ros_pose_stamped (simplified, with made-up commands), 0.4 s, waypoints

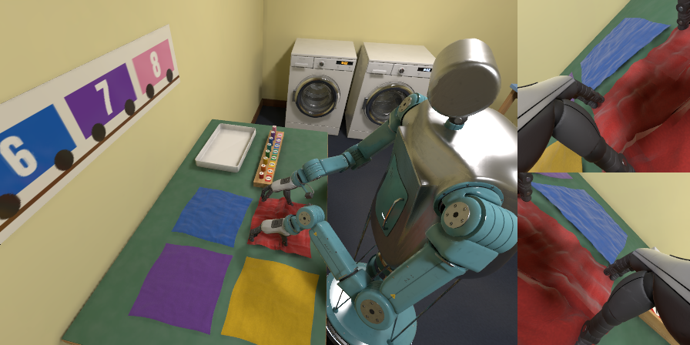R 503 -89 17, 10 0 -99, 99 0 10, 96, tips 15 -14 121, 21 104 125, 5 107 126. L 504 104 18, 11 0 -99, -99 -1 -11, 96, tips 15 14 122, 21 -104 125, 4 -106 125. Base. Camera 435 641 818, 15 -74 -66, -98 -20 1
right_pose: {position: {x: 0.5034, y: -0.0891, z: 0.0165}, orientation: {x: 0.706, y: 0.706, z: 0.037, w: 0.034}}
right_gripper: {position: 0.0960}
right_thumb: {thumb_x: 0.0148, thumb_y: -0.0145, thumb_z: 0.1210}
right_index: {index_x: 0.0210, index_y: 0.1044, index_z: 0.1247}
right_middle: {middle_x: 0.0045, middle_y: 0.1066, middle_z: 0.1257}
left_pose: {position: {x: 0.5039, y: 0.1037, z: 0.0180}, orientation: {x: -0.708, y: 0.704, z: -0.039, w: 0.037}}
left_gripper: {position: 0.0960}
left_thumb: {thumb_x: 0.0151, thumb_y: 0.0144, thumb_z: 0.1222}
left_index: {index_x: 0.0214, index_y: -0.1041, index_z: 0.1248}
left_middle: {middle_x: 0.0037, middle_y: -0.1058, middle_z: 0.1254}
base: {forward: 0.0000, left: 0.0000, turn_left: 0.000}

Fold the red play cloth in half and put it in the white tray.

right_pose: {position: {x: 0.5064, y: -0.0895, z: 0.0156}, orientation: {x: 0.706, y: 0.706, z: 0.039, w: 0.037}}
right_thumb: {thumb_x: 0.0148, thumb_y: -0.0165, thumb_z: 0.1204}
right_index: {index_x: 0.0207, index_y: 0.1056, index_z: 0.1247}
right_middle: {middle_x: 0.0046, middle_y: 0.1068, middle_z: 0.1256}
left_pose: {position: {x: 0.5060, y: 0.1046, z: 0.0171}, orientation: {x: -0.709, y: 0.703, z: -0.040, w: 0.039}}
left_thumb: {thumb_x: 0.0152, thumb_y: 0.0092, thumb_z: 0.1238}
left_index: {index_x: 0.0215, index_y: -0.1060, index_z: 0.1235}
left_middle: {middle_x: 0.0039, middle_y: -0.1059, middle_z: 0.1248}
base: {forward: 0.0001, left: -0.0002, turn_left: 0.000}
